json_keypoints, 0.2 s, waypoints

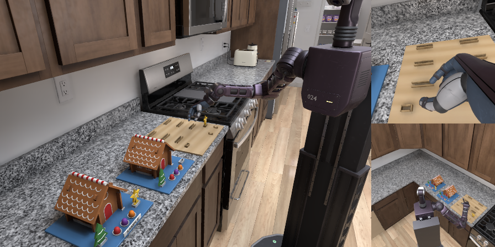R 282 -539 1038, 64 33 -69, 19 -94 -27, 17, tips 13 19 105, 13 60 105, 6 37 62, -8 34 55, -18 33 50. Base. Camera 995 408 1544, -53 -75 -41, -81 58 -1
{"arm": {"points": [205.2, -578.2, 1120.7, 278.8, -521.6, 1042.5, 286.0, -556.6, 1032.7], "thumb": [12.8, 18.7, 104.7], "index": [13.1, 60.0, 105.3], "middle": [5.5, 36.9, 62.0], "ring": [-8.4, 33.6, 55.4], "little": [-17.8, 33.0, 49.7]}, "base": [0.0, 0.0, 0.000]}

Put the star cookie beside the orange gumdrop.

{"arm": {"points": [158.4, -614.8, 1121.5, 229.9, -555.6, 1043.1, 239.0, -590.5, 1033.9], "thumb": [13.0, 18.8, 104.7], "index": [13.0, 60.6, 105.4], "middle": [4.7, 37.0, 61.3], "ring": [-8.4, 33.0, 54.8], "little": [-17.5, 32.9, 49.7]}, "base": [0.0, 0.1, 0.000]}
